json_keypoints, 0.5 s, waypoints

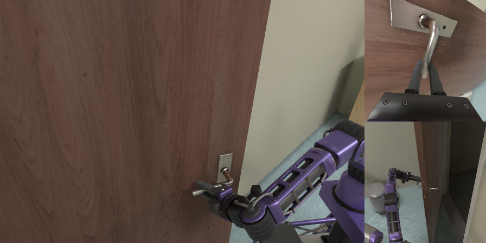R 645 79 1082, 33 -85 -41, -22 35 -91, 17. Camera 803 687 1727, -13 -83 -55, -99 14 2
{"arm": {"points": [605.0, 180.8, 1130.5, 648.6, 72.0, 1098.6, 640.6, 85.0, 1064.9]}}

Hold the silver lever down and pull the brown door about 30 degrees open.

{"arm": {"points": [604.7, 203.5, 1136.0, 647.0, 96.9, 1099.1, 644.5, 104.3, 1080.4]}}
